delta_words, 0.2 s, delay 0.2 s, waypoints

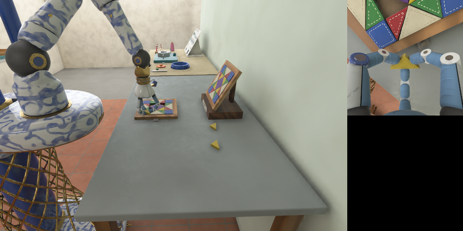R -135 424 794, 0 100 0, 56 0 -83, 21, tips 0 -19 132, 16 9 132, -16 9 132. Base. Camera 470, -1 49 87, 100 1 0

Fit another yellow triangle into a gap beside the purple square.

R right 44 up 1 away 95 cw 6 close 15t500501499i498499498m502499499 B500500500
